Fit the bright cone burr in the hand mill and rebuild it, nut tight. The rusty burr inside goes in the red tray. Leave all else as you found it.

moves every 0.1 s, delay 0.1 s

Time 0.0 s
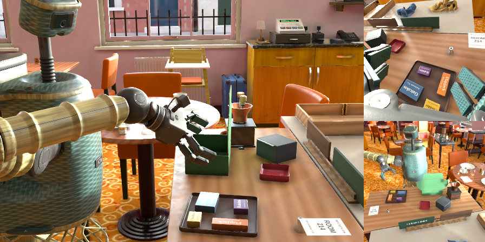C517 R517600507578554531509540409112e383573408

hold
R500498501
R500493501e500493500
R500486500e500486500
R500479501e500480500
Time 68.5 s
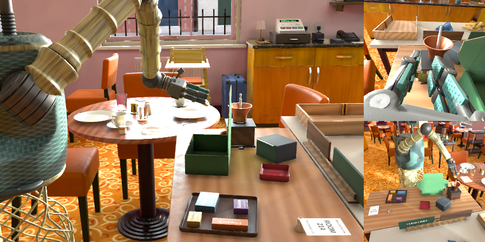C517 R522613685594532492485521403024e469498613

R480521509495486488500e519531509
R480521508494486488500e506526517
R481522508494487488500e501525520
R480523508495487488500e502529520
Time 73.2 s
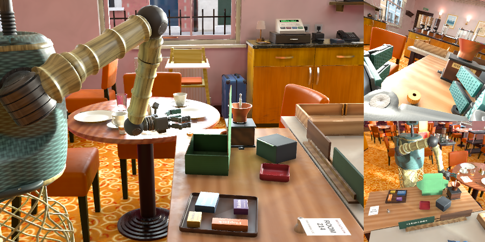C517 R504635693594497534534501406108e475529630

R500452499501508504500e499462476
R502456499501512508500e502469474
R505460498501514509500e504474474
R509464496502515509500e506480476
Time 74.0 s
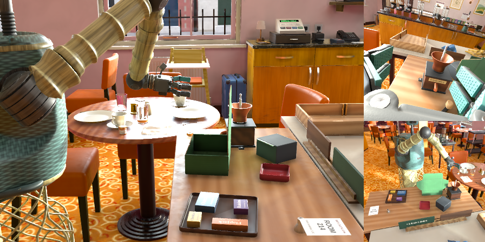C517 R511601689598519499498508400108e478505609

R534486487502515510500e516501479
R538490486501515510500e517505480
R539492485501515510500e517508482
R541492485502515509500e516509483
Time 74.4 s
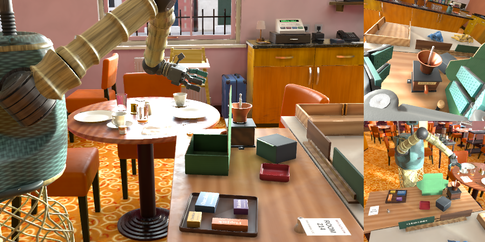C517 R526596683592534478474508404108e484506600

R541492485502515509500e516510485
R541493485502515510500e515511487
R541492485502515510500e514512489
R538499486501513509500e513516493
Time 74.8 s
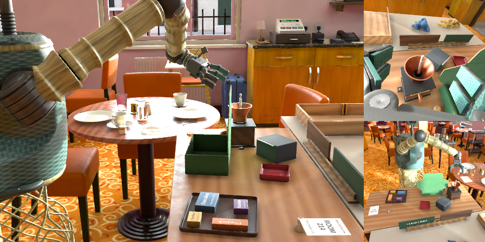C517 R544593677578547459451505413108e491510593

R534513487501512508500e514522498
R526526491501509506500e513525503
R513536496e510524506
R502536500e507520507
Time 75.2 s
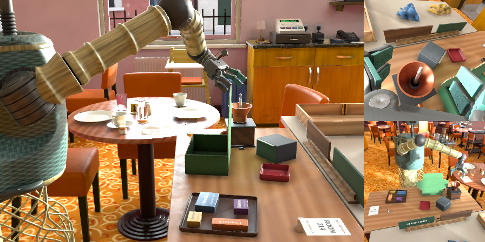C517 R557600672565556448438500422108e497519592

R498526501500500499500e504514506
R499515500
hold
hold
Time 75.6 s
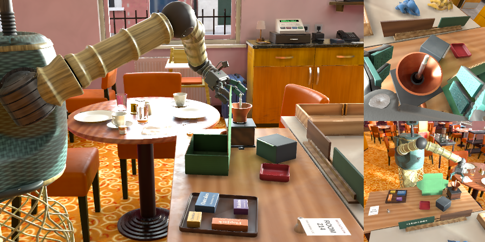C517 R557610671565556448438500422108e499525594

hold
hold
R501504500
R502508499
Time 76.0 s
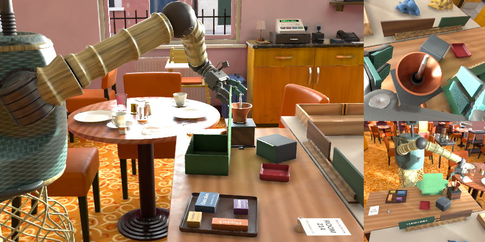C517 R557610671565556448438500422108e499525594

R504513497
R506515496
R508516494e506510496
R509514493e507510495
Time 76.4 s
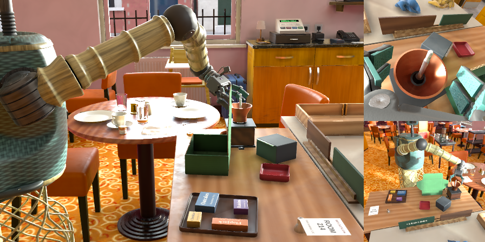C517 R559616670565556448438500422108e500528595

R508511494
R505508496
hold
hold
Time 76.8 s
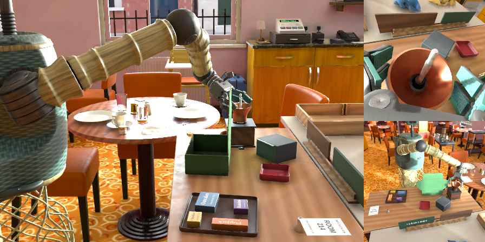C517 R562621668565556448438500422108e502531593

R500499500
R500500500
R500500500500500500485
hold
hold
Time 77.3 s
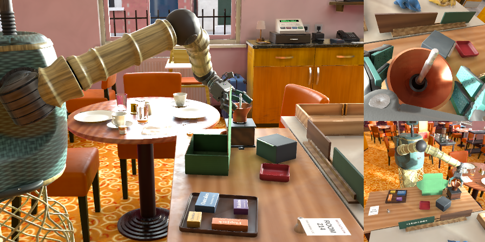C517 R562621668565556448438500422103e502531593

hold
R500499500
R500494500500500500495
R500485500
R499471500e497486493
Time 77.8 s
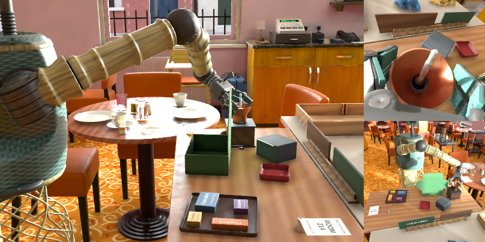C517 R562620668565556448438500422097e502531593

R498460500e495481491
R499456500e493477491
R499453500e492476492
R498452500e491476492
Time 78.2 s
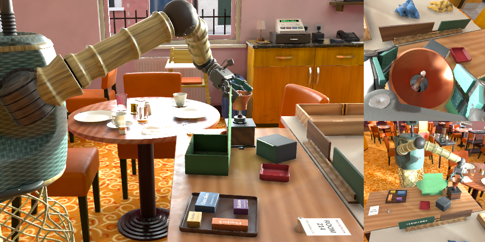C517 R562605668565556449438500422097e500523590

R496455503500499500500e490478494
R485466515500494500500e489481500
R472479528500488500500e488483506
R463493536499485499500e488488511
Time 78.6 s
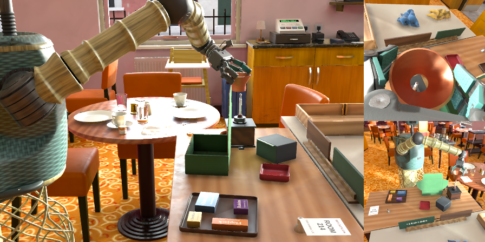C517 R559587670567556451441500419097e496513588

R462501538500484499500e489492513
R462508538500483500500e490496514
R465512536500482501500e492498512
R470523530500481500500e498504508
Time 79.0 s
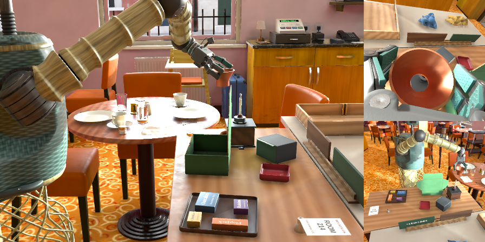C517 R544586686577555468461500408097e491509593

R478534523500481500500e504509504
R489545513500482501500e510514499
R496551505500483501500e514518495
R500555501500483500500e516522493
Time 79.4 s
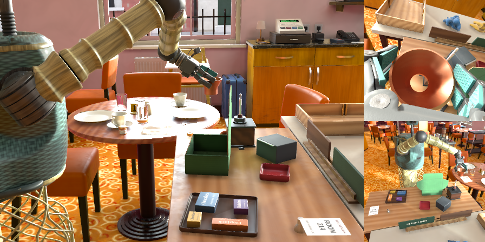C517 R534600697583556490488500401097e492513596

R500556501500484500500e516524495
R501555500500489500500e514527501
R501554499500494501500e511529507
R500548499e508528510
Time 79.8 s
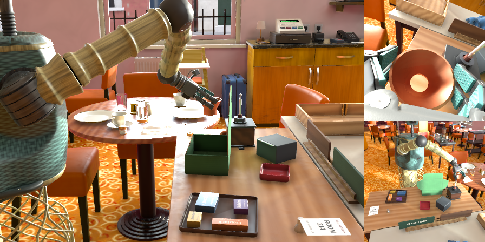C517 R534623698583555508509500400097e498523595

R500538499500499500500e506525510
R500526500e504518507
R500517500
R500508500
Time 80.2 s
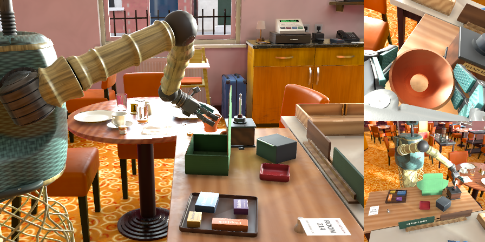C517 R534641698583556510512500401097e501533598

hold
hold
hold
hold
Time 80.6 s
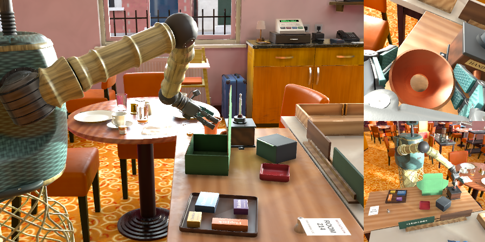C517 R534643698582556510512500401097e501535599

R499500500
R499502500
R500504500
R500504500
R500504500
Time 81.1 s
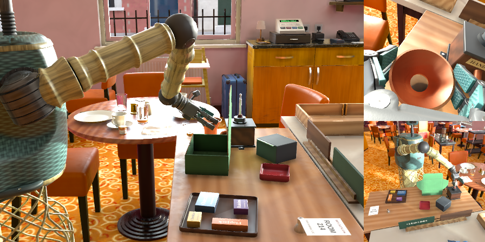C517 R534644698582556510512500401097e501535600

R499504499
R499499500
hold
R500499500
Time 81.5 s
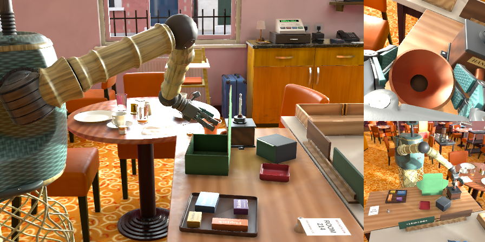C517 R534645698582556510512501401097e501535600

hold
hold
R500499500
R500499500500500500515
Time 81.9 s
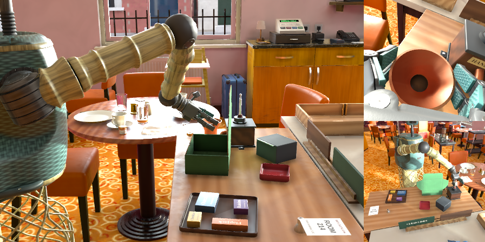C517 R534645698582556510512500401097e501535600

hold
hold
hold
hold
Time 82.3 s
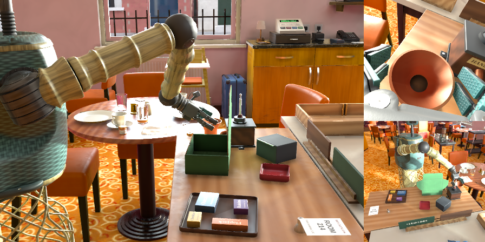C517 R534645698582556510512500401112e501535600

hold
R500494500
R500485500
R499470500e497481491
R499458499e496475487
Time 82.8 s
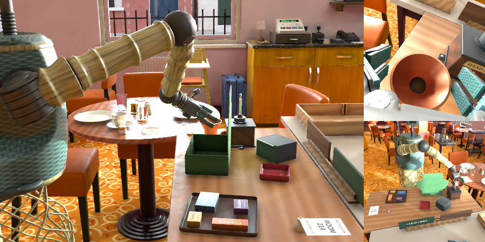C517 R534640698582556510512500401112e500533599

R500449499e494469484
R499447500500502500500e492469486
R499445500500508500500e488472494
R500447499500515500500e485476503
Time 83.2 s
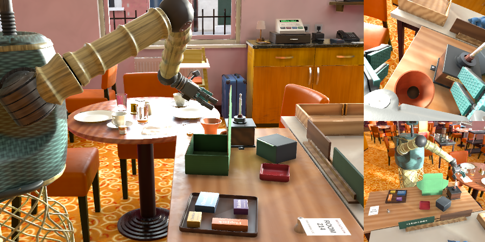C517 R534619697583556508509500400112e498521593

R503451496500519500500e485481507
R507456492500520500460e488486507
R515465484500520500460e493491503
R522474477500519500460e498495499
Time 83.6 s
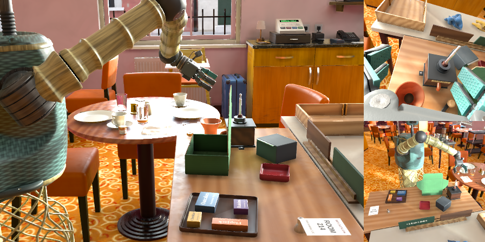C517 R536598695582556486482501402110e492512595

R529484470500519500464e503500495
R534490465500519500500e506504492
R536494463500519500500e509507491
R537498462500519499500e510509492
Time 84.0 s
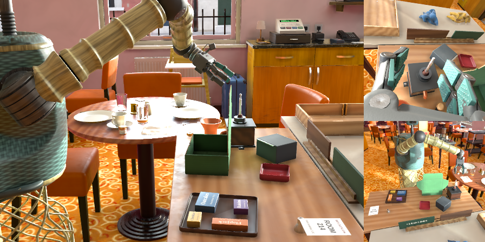C517 R549592681574556463456500410067e493512592

R530510469500515499500e511514496
R522524478499511500500e511519500
R512536489499506500500e510523505
R504541497e508522508
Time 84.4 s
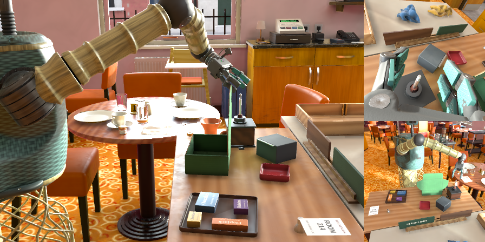C517 R560598669565556449438500421067e497517590

R499544500e507523509
R499543501e507524509
R500540501e506522508
R500535500e505519507
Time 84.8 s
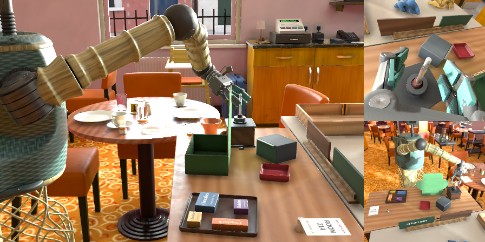C517 R561617668565556448438500422067e501527593

R499526500e503514505
R499517500e502510503
R500508500
hold
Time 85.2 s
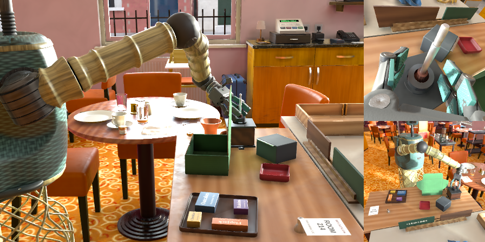C517 R560627668565556448438500422067e502534596

hold
hold
hold
hold
R500500499500500500472
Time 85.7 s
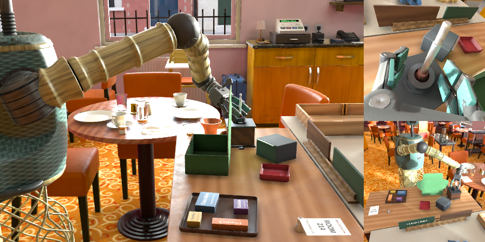C517 R561627668565556448438500422067e502534596

hold
hold
hold
R499499499
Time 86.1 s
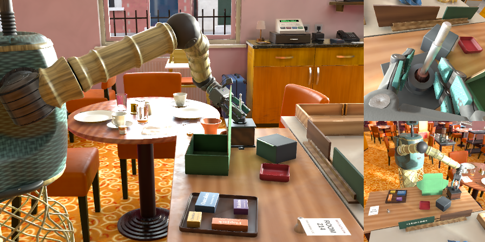C517 R561627668565556448438500422047e502534596

R499494499
R499486499
R499473500e497486494
R499464500e496481492
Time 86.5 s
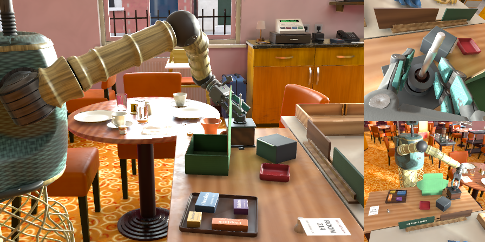C517 R561624668565556448438500422047e502532595

R499458500e495478491
R499456500e493477492
R499456500e492477493
R500456501e492478493
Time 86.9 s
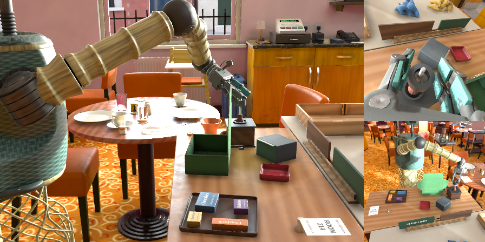C517 R561606668565556449438500422047e500524591

R504459508500498500500e492482498
R511464517500494500500e492488503
R518479530500490500500e494500512
R524494540500486499500e497511519
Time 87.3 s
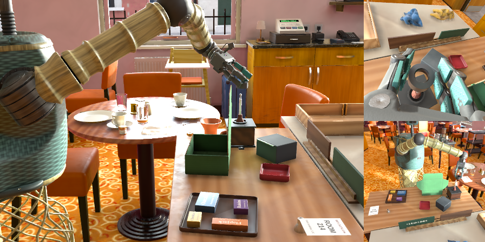C517 R564590673567556452442500418047e497516590

R527503545500484499500e498516522
R528506545500484499500e499519521
R525511542500483499500e501521517
R522519538500481499500
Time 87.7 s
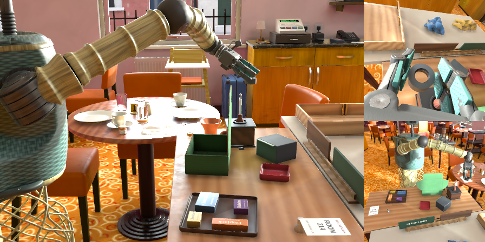C517 R576591691576556468461500408047e495523599

R517531529500481499500
R512540519501482499500e511518494
R505548510501482500500e515517486
R502551503500483500500e515516485
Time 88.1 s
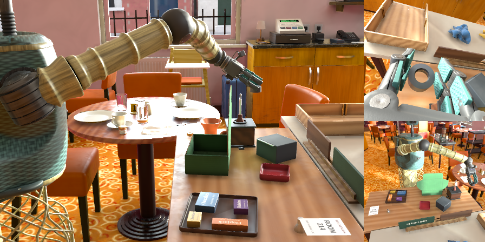C517 R583605702582556489486500401047e498531602

R500553501500484500500e514517485
R499554501500485500500e514521487
R499553501500490500500e510525496
R499552500e506528504
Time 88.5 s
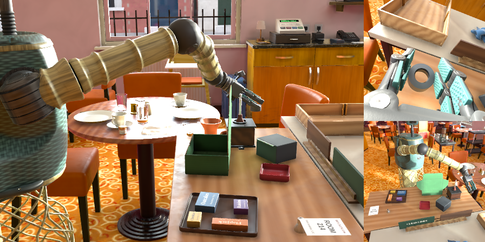C517 R583628703583556507508500400047e504539597

R499544500e504527507
R499534500
R499524500
R499515500
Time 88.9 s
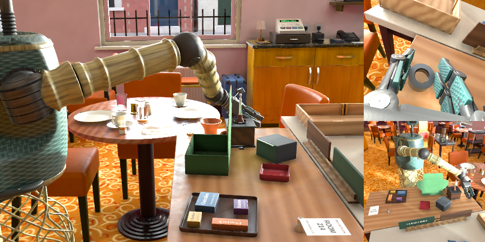C517 R583645703583556508510500400047e505550599

R499506500
hold
hold
hold
hold
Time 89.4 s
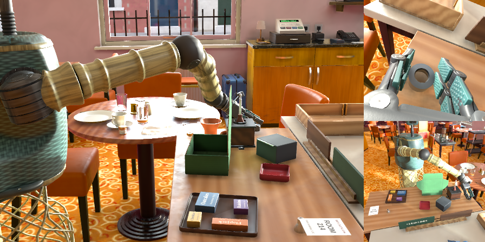C517 R583648703583556508510500400047e505552600

R500500500
R500502500
R499504500
R499505500
R499504500
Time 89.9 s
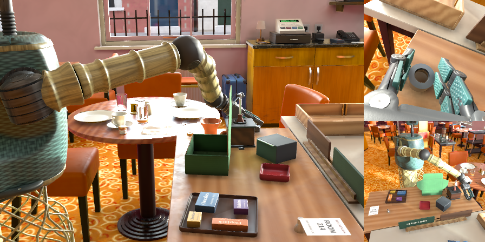C517 R583649703583556508510500400047e505553601

R500504500e501504498
R500504500e502506498
R500505500
R499499500
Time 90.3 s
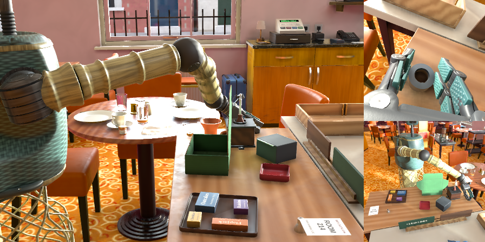C517 R583651703583556508510500400047e506554600

hold
hold
hold
hold
R500499500
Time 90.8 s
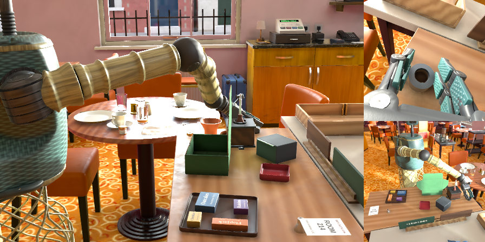C517 R583651703583556508510500400047e506554600

R500500500500500500519
hold
hold
hold
hold
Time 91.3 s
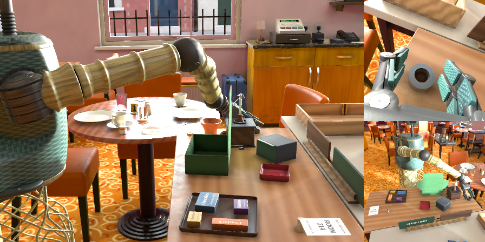C517 R583651703583556508510500400066e506554601

hold
R500493500
R500484500
R499470499
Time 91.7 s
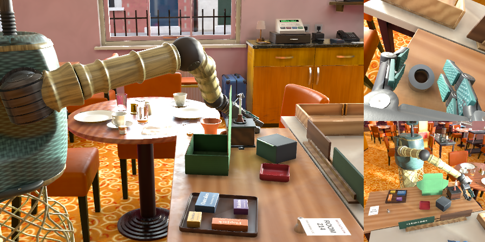C517 R583649703583556508510500400066e506554600

R499459499e498473490
R500449500e498471488
R500447500500501501500e496470490
R500445500500507500500e491472499
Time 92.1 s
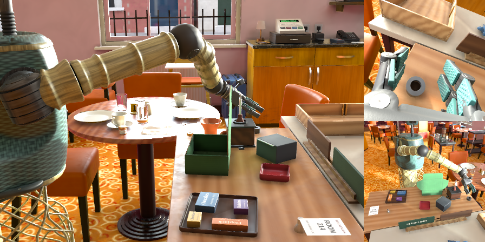C517 R583631703583556508510500400066e505543597

R499445499500513500500e488478509
R498446498500517500500e486482514
R497448494500518500500e485482515
R491455486500519500500e486482511
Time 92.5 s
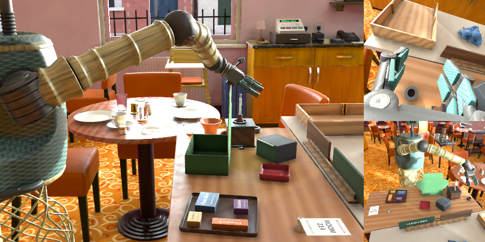C517 R583607702583556493491500400066e500532599

R485463477500519500473e489481504
R479476467500519500500e494481495
R474485458500519500500e498480488
R471493454500519500500e499481483
